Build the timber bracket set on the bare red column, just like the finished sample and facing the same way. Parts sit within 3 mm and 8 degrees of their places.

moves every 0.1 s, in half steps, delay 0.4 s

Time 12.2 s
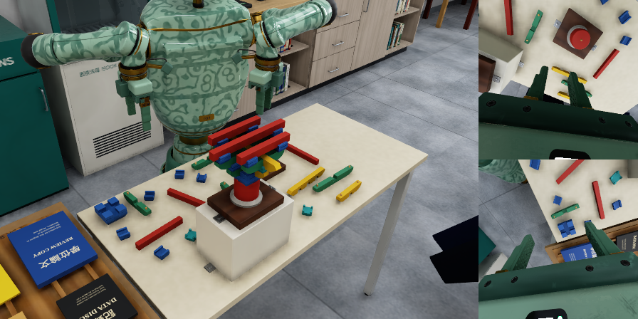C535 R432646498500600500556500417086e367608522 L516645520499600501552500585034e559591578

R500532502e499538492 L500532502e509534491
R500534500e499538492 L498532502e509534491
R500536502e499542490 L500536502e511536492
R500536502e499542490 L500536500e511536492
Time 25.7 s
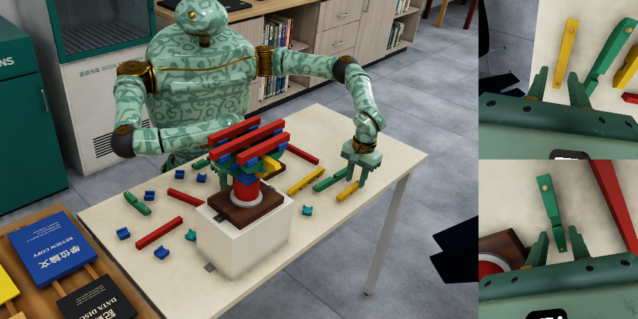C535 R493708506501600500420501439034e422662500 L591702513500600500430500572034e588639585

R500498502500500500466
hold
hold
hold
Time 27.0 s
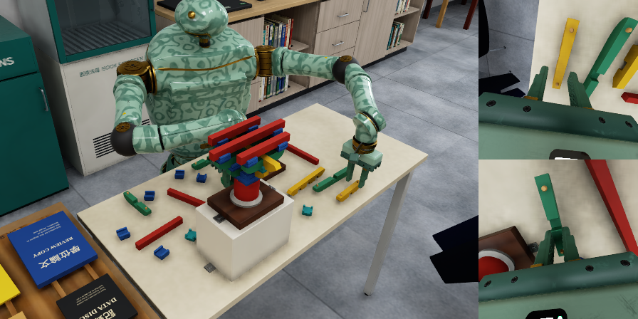C535 R493702506501600500419501442015e423659500 L591702513500600500430500571034e588639585

R513454520500536500500
R517456523500536500500e525470506
R521458525500534500500e527468508
R520462529500534500500e529470510
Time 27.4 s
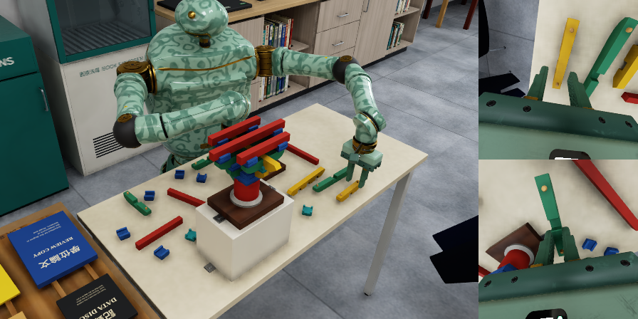C535 R495690508501600500407501464015e426652500 L591702513500600500430500571034e588639585

R521466533500536500500e531472511
R523470534500536500500e533478511
R525474536500534500500e534480513 L500498500
R527476538500534500500e534478515
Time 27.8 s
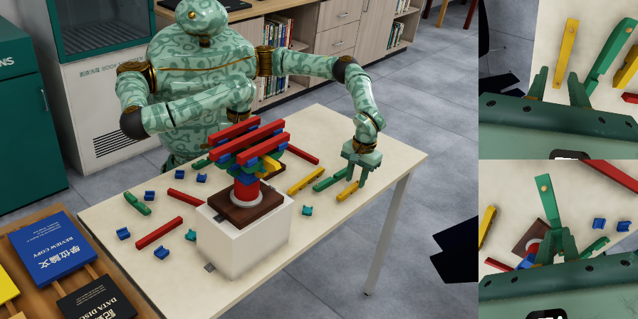C535 R498680513501600500400501491015e431646501 L591702513500600500430500571034e588639585

R528480541500536500500
R528484541500536500500
R528490541500536500500e536488519
R528494541500534500500
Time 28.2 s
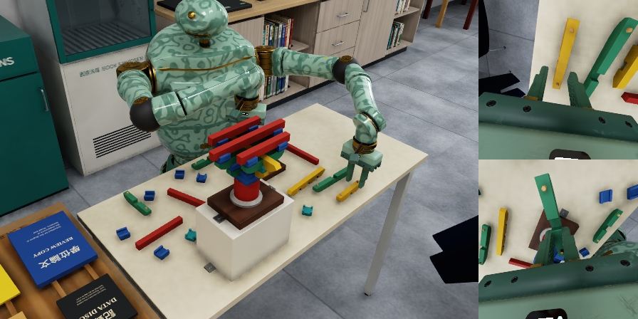C535 R504673520501600500402501518015e438640504 L591702513500600500430500571034e588639585

R530500543500534500500
R530506541500536500500e536508519
R527514538498532500500e532504519
R523520534498528498500e528510516
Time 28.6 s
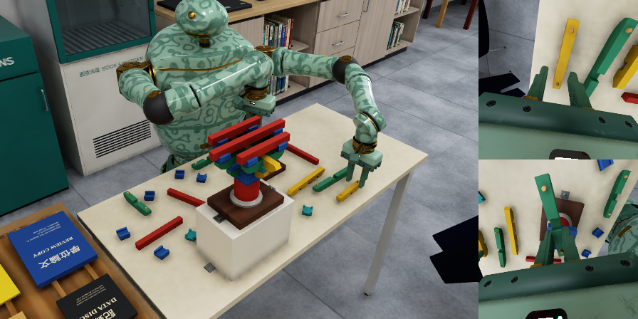C535 R511670529500600500411500545015e446637508 L591702513500600500430500571034e588639585

R517528525500520498500
R510532516500512500500
R503520508500506500500
hold
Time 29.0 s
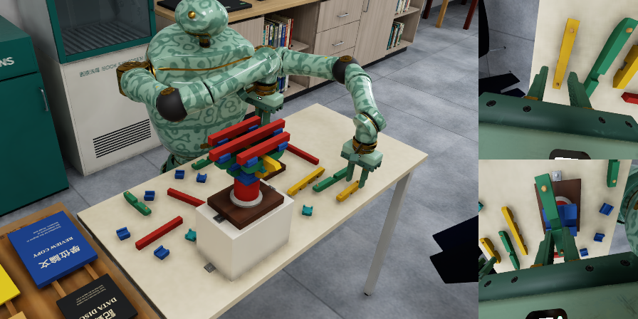C535 R517671538500600499425500567015e454638512 L591702513500600500430500572034e588639585

hold
hold
hold
hold
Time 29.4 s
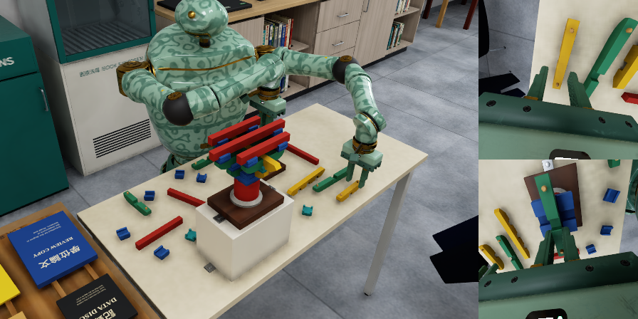C535 R520677541500600499433501575015e458642514 L591702513500600500430500572034e588639585

R500504500500500498500 L497504506500498500500
R502508502500498498500 L497510510
R502510502 L497514508
R500510502 L499516504
R498512502 L500520502
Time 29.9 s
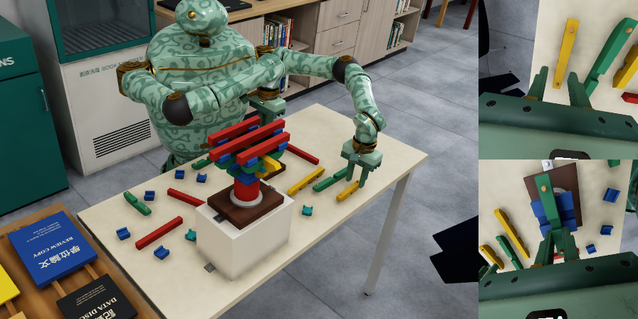C535 R520677541501600500433501575015e457642514 L591702513500600500430500571034e588639585

R500518500 L500520502
L500514500
R500502500500502498500
hold
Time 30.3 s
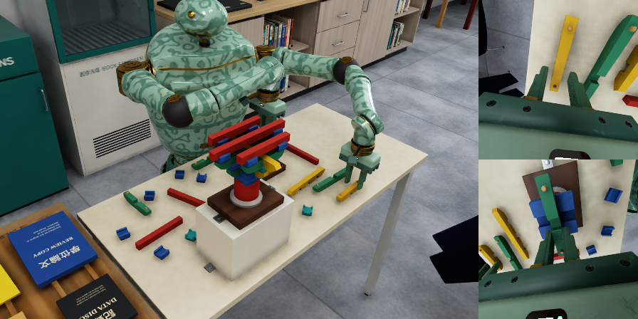C535 R520680542501600500433501574015e457644514 L591705514500600500430500571034e589640586

R500500500500500500500 L500500502
hold
hold
R500500500500500500511 L498498500500500500466
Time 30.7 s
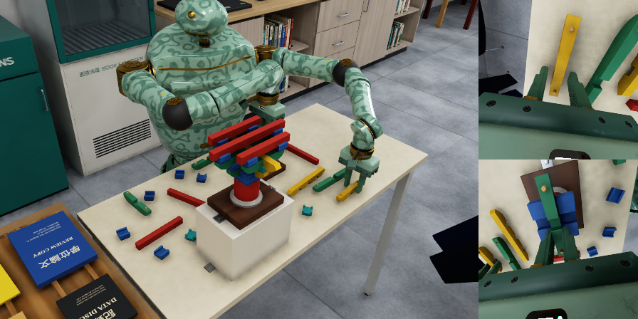C535 R520682541502600500433501575015e457646513 L591708514500600500429500571034e589642586

hold
hold
hold
R498496502 L500496502
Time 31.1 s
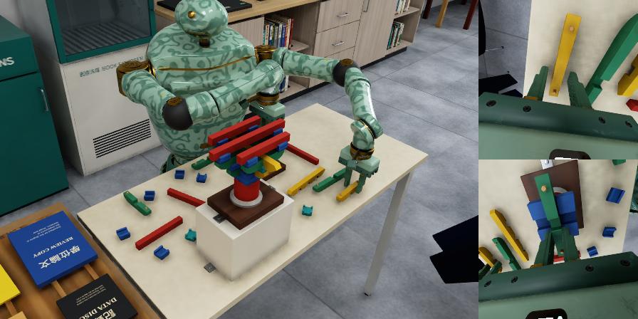C535 R520682541501600500433501574015e457646513 L591708515500600500429500571033e589642586

R498482502 L500482500
R494468499500500500519 L500462500500498500500
R473460488500504500500 L493440503500492500500
R450462470500510500500 L485428506500486500500
R430472453500518500500 L475428508500476500500
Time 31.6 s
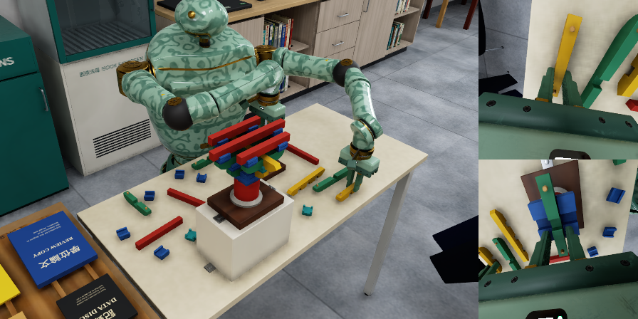C535 R520682541501600500433501574026e457646513 L591708514500600500429500571015e589642586

R422484442500528500500 L466432513500468500500
R421492434500532500500e410494463 L457438516500466500500
R421498430500532502500 L453446517500466500500
R424504426500532502500 L449452519500466500500
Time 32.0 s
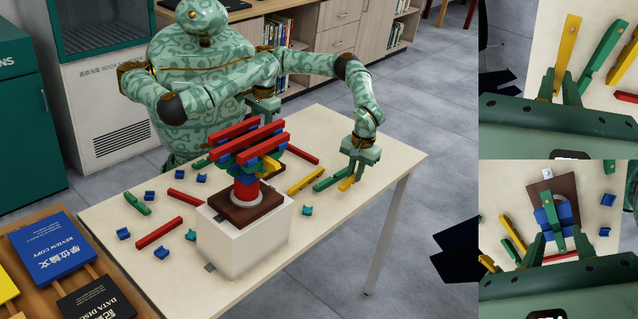C535 R515674538501600500436501577045e452641510 L589697515500600500425500567015e588636587

R428508423502532502500 L445456520502466502500
R433512420502534502500 L440460522502466502500
R437516416500534502500 L438464523500466500500
R444518415498532502500 L438468525500464500500
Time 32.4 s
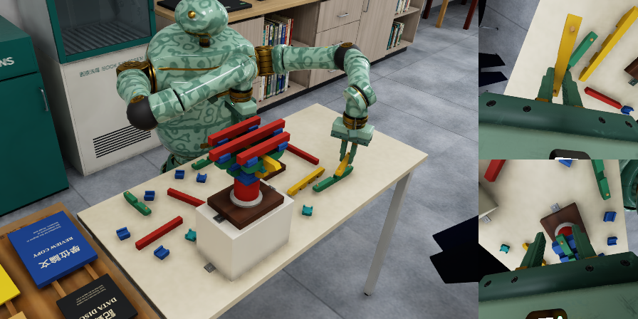C535 R497672524502600500455501589045e433640502 L581683518500600499411501546015e588629590

R448520414498532500500 L438470525500464500500
R456526411501532496500 L436474523502466502500
R465532408499532492500 L434478525502466502500
R471536409498532488500 L434480525500466500500
